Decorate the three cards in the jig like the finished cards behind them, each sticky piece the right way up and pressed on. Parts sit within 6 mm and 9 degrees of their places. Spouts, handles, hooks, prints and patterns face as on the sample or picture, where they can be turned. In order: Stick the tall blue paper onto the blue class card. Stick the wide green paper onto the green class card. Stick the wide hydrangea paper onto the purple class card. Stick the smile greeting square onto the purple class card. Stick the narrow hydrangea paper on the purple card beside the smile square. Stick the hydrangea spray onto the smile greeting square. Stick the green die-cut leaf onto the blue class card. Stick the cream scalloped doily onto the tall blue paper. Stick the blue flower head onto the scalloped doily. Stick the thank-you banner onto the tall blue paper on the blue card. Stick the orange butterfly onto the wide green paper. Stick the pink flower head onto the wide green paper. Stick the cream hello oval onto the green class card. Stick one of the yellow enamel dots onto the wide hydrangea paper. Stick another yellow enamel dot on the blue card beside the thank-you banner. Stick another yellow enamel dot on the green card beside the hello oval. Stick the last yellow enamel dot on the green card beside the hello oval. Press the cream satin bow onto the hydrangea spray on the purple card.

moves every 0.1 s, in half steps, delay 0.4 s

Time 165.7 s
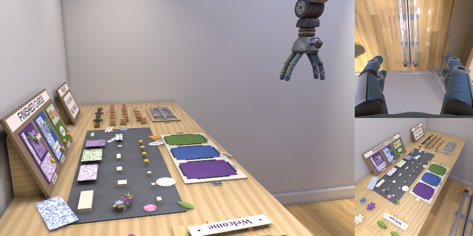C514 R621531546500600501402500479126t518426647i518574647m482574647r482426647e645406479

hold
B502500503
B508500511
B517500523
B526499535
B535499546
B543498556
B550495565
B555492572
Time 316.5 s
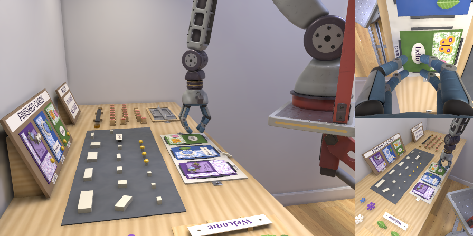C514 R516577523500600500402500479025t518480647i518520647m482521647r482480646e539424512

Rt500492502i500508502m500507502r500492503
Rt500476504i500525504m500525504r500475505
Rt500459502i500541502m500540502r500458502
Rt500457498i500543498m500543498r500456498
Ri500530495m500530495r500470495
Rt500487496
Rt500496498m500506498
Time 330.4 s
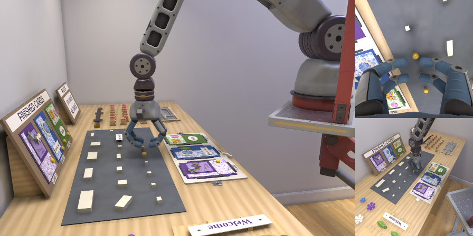C514 R475578476500600501400500506020t518482630i518518630m482518630r482482630e523435477

R500510500
R498520499
R498524499
R498518499
R500514500
R500510500
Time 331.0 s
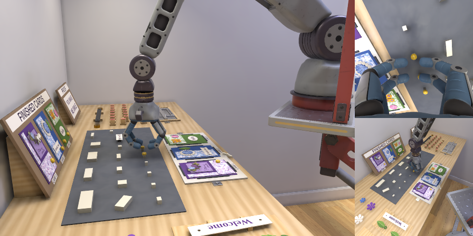C514 R474580476499600501400499506020t518482630i518518630m482518630r482482630e523436477

hold
hold
hold
Rt500504500i500497500m500497500r500503500
Rt500506500i500495500m500496500r500505500
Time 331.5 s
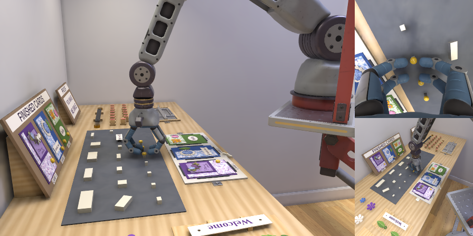C514 R474584476499600501400499506020t518482630i518518630m482518630r482482630e520439477

Rm500496500
Rt500503500i500495500m500496500r500505500
Rt500498500i500495500m500496500r500505500
Ri500495500m500496500r500505500
Ri500501500m500496500r500505500
Rm500496500r500505500
Rm500496500r500504500
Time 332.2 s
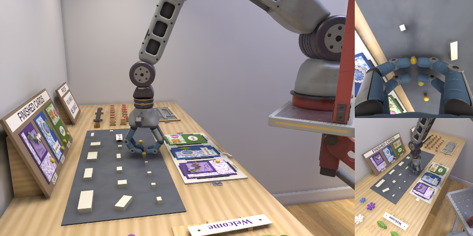C514 R474584476499600500400499506010t518487630i518513630m482514630r482487630e520439477

Rm500496500r500503500
Rt500502499i500498499m500499499r500501499
Rt500505499i500494498m500496498r500505497
Ri500493497m500495497
Rt500504499r500506497
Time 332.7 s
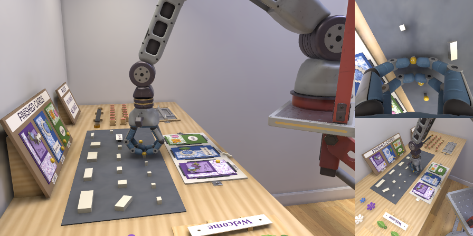C514 R474584476499600500400499506012t518485630i518513631m482508631r482494631e520439477

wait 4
R504502500
R507500499498500499500
hold
R504498500
R500496500i500493497
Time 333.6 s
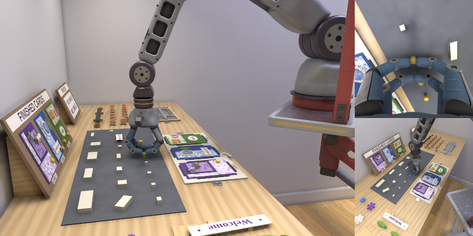C514 R474584476499600500400499506008t518488630i518512631m482507630r482495630e520439477

R500492500
R500488500
R503484502
R515482506501508498500
R531480511501520498500
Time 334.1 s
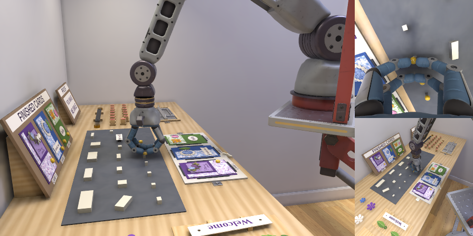C514 R475583476500600500400500506008t518488630i518512631m482507630r482495630e521439477

R554484519500534500500
R576488527500544500500
R598492535500550500500
R611494540500552500500
R619500542501554498500
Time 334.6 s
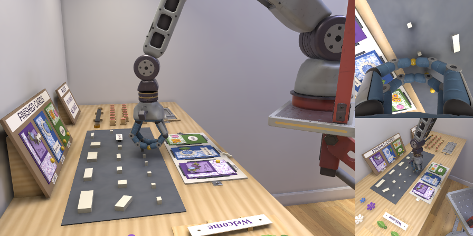C514 R479579478500600500401500515008t518488631i518511631m482507630r482495630e524435478

R620506543501554498500
R613512539501554498500
R604514536500552500500
R586520531502548501500
R568522525500542500500
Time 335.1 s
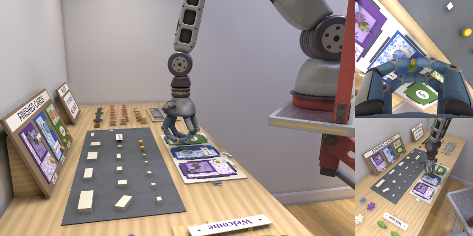C514 R502578486500600500415500553008t518488631i518511631m482507630r482495630e531425485

R546526517501532498500
R527524509499524497500
R510516503500514500500
hold
hold
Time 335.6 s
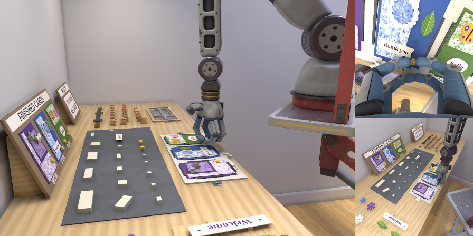C514 R528583495500600500448500585008t518488631i518511631m482507630r482495630e532425494

hold
hold
R496502500
R494506499
R496508500
R497508501
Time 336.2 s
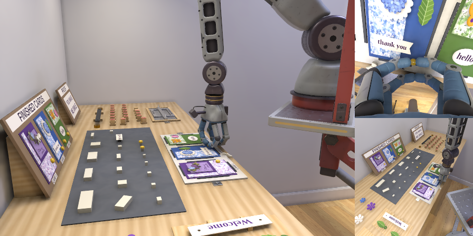C514 R530585496500600500455500589008t518488631i518511631m482507630r482495630e530428496

hold
R500506500
Ri500495498
hold
Rt500503498i500496499m500496498r500504498
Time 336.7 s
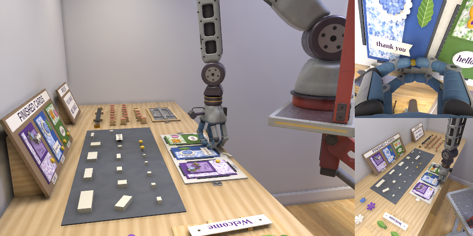C514 R529586496500600500455500589008t518487630i518511630m482507630r482495630e529429496

R500502500t500501499i500499499m500499499r500501499
Rt500499500i500501500m500501500r500499500
hold
Rm500501500r500499500
R500498500t500498501i500502501m500501500
Rt500496501i500504501m500503500r500497500
Rt500493500i500508500m500508500r500492500
Rt500495500i500506500m500509500r500489500
Rt500499500i500503500r500491500
hold
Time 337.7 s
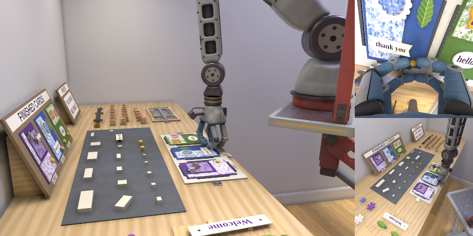C514 R529586496500600500455500589011t518485630i518512630m482509630r482493631e529430496

R500498500
R500494500t500501500
R500490500
R500480500
R496472500
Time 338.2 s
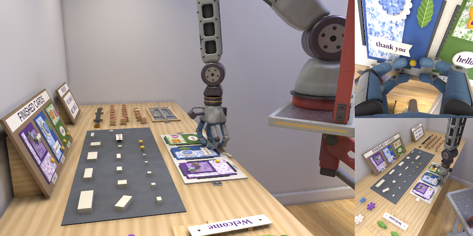C514 R529586496500600500455500589022t518481631i518518630m482518631r482483631e529430496

R479468497
R457472494
R436476491
R420480491
R406486488
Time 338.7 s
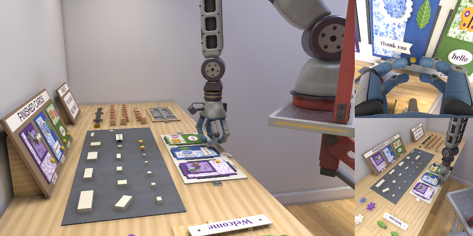C514 R528582496500600500455500589021t518482631i518518630m482519631r482482631e532426495

R395490486
R392496484
R392498484
R395502486
R404506487
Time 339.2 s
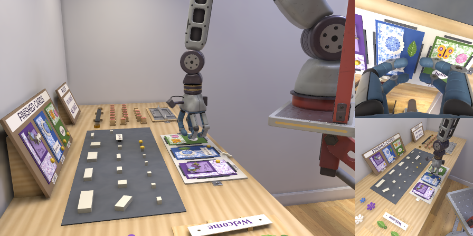C514 R510576494500600500455500589021t518482631i518518630m482519631r482482631e534422491

R419510488
R434512490
R455514495
R473514499
R489508499
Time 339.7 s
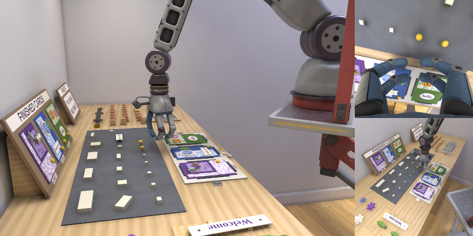C514 R486576490500600500455500589021t518482631i518518630m482519631r482482631e528430487

hold
R500500500
hold
hold
hold
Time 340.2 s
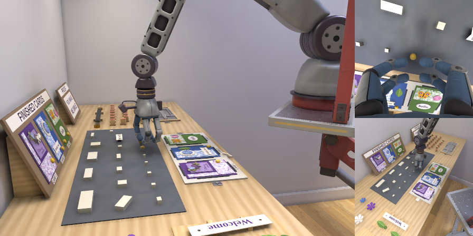C514 R475579489500600500455500589021t518482631i518518630m482519631r482482631e523436485

R500510500
R501518498
R501522498
R500516500500502500500
R500514500
R500510500
R500506500
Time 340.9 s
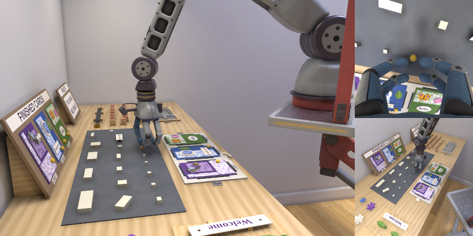C514 R475582489500600500455500589021t518482631i518518630m482519631r482482631e522437485

hold
hold
hold
Rt500504500i500497500m500497500r500504500
Rt500505500i500495500m500495500r500505500
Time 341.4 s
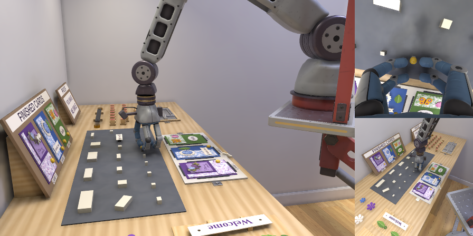C514 R475584489500600500456500590021t518482631i518518630m482519631r482482631e521439485

Ri500495500m500495500r500505500
Rt500503500i500495500m500495500r500505500
Rt500498500i500495500m500495500r500505500
Ri500495500m500495500r500505500
Ri500500499m500495500r500505500
Ri500501500m500495500r500505500
Rt500501500i500499500m500497500r500502500
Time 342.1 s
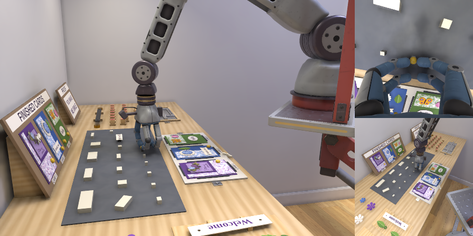C514 R475584489500600500456500590011t518486631i518513631m482513631r482487631e521439485

Rt500504499i500495498m500498498r500502498
Rt500505498i500493497m500496497r500504497
Rr500504497
Rt500504498i500493497m500495497r500505497
Rt500503499m500496498
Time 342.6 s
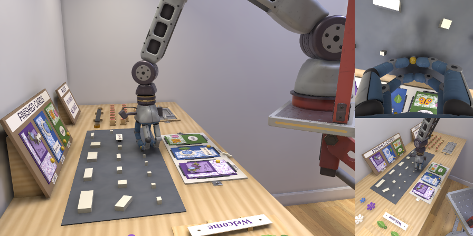C514 R475584489500600500456500590012t518484631i518512631m482507631r482493631e521439486

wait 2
R502500497
R504500493
R504498493
hold
R501496498i500491496
R500494500i500493496
R500488500t500504498
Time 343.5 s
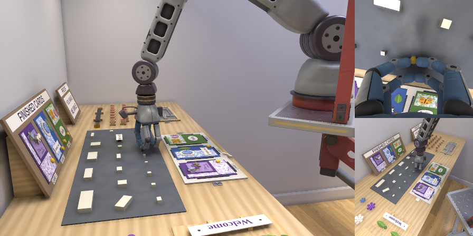C514 R475584488500600500456500590008t518488630i518512631m482506630r482494630e521439485

R502484501
R512480507
R529480514
R552484523
R570488531
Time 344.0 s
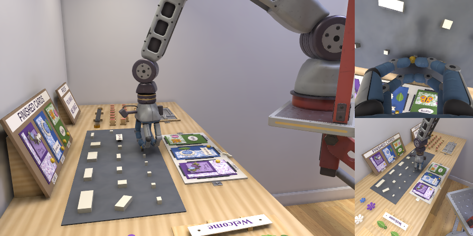C514 R476582488500600500456500590008t518486631i518510631m482506630r482494630e521438485

R588492539
R602496547
R610502549
R610504549
R603510545
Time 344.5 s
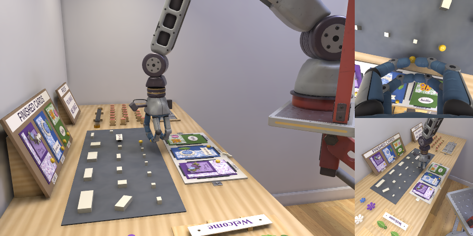C514 R485578492500600500456500590008t518486631i518510631m482506630r482494630e526431488

R595514540
R580522534
R563524527
R540526518
R522522510
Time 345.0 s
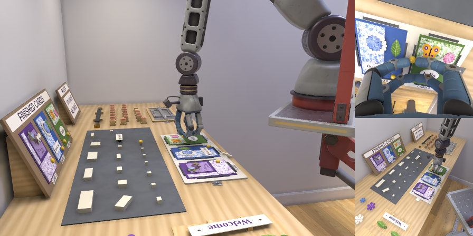C514 R512579504500600500456500590008t518486631i518510631m482506630r482494630e534425499

R509514505
hold
hold
hold
hold
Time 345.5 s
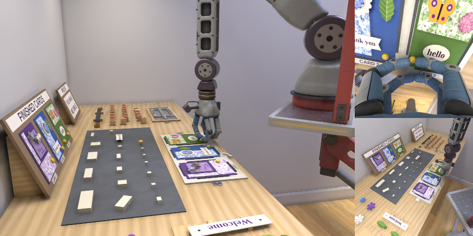C514 R526585510500600500456500590008t518486631i518510631m482506630r482494630e533428507

R501502503
R501504505
R501508505
R501508503
Ri500495498
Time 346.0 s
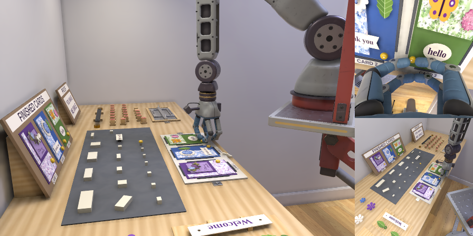C514 R526585510500600500456500590008t518486631i518510631m482506630r482494630e533429508

hold
hold
hold
hold
Rt500502499i500497499m500498499r500502499
Rt500501500i500499500m500499500r500501500
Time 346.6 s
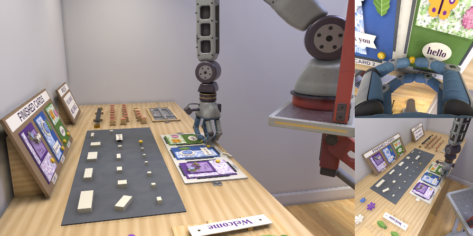C514 R526586511500600500456500590008t518486631i518510630m482506630r482494630e533430509

Rt500499500i500501500m500501500r500499500
R500502500
Rt500498500i500502500m500501499r500499499
R500500500i500502500m500501499r500499499
Rt500494500i500506500m500505500r500495500
R500498500t500493500i500507500m500510501r500490501
Rt500497500r500490501
Rt500501500
Rt500503500
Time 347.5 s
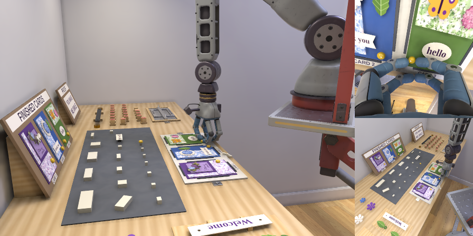C514 R526586511500600500456500590012t518483631i518512630m482508629r482492629e532430509

R500496500
R500490500
R500480500t500501500
R494472499
R477468496500502500500
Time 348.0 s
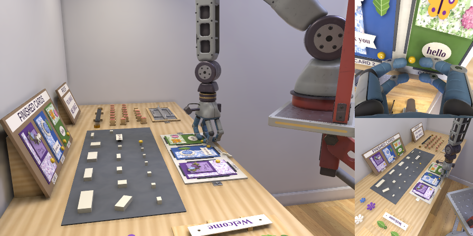C514 R526586511500600500456500590022t518480631i518518630m482518631r482482630e533430509

R457470494500506500500
R437476489500508500500
R422482488500510500500
R405486485500512500500
R396490484500514500500
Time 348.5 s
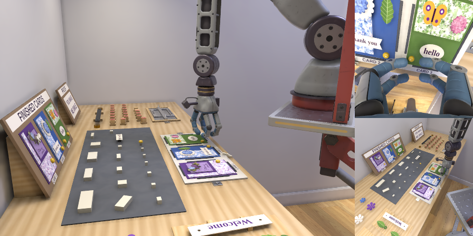C514 R523580511500600500457500590020t518481631i518518630m482518631r482482630e536425507

R391494482500514500500
R391500482500512500500
R397504483500512500500
R405506485500514500500
R420508487500512500500
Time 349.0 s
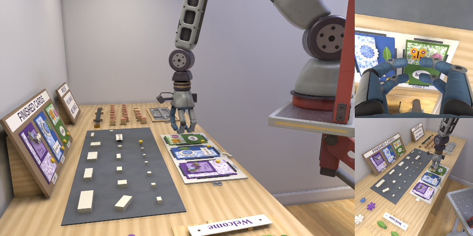C514 R504576508500600500465500594020t518481631i518518630m482518631r482482630e534425500

R434512490499510502500
R456514493499508502500
R472512496502506501500
R488508498
hold
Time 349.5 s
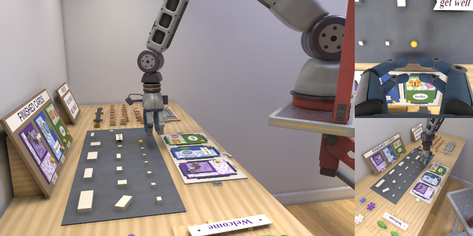C514 R479577503501600500476500597020t518481631i518518630m482518631r482482630e526433495

R500502500499500502500
hold
hold
hold
R501508498
